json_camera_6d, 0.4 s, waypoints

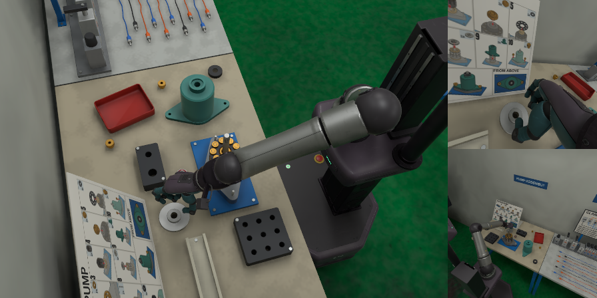R -135 161 1165, -19 70 69, -93 -35 9, 31, tips 16 16 107, 16 79 107, 6 44 75, -9 40 66, -22 39 59. Base. Camera 2022, 4 -49 -87
{"arm": {"position": [-0.135, 0.161, 1.165], "rotation": [-0.303, 0.624, -0.720, -0.933, -0.348, 0.091], "gripper": 0.031, "thumb": [0.016, 0.016, 0.107], "index": [0.016, 0.079, 0.107], "middle": [0.006, 0.044, 0.075], "ring": [-0.009, 0.040, 0.066], "little": [-0.022, 0.039, 0.059]}, "base": [0.000, 0.000, 0.000]}

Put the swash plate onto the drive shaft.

{"arm": {"position": [-0.142, 0.196, 1.223], "rotation": [-0.408, 0.554, -0.726, -0.889, -0.422, 0.178], "gripper": 0.031, "thumb": [0.016, 0.016, 0.107], "index": [0.016, 0.079, 0.107], "middle": [0.006, 0.044, 0.075], "ring": [-0.010, 0.040, 0.066], "little": [-0.021, 0.040, 0.060]}, "base": [0.000, 0.000, 0.000]}
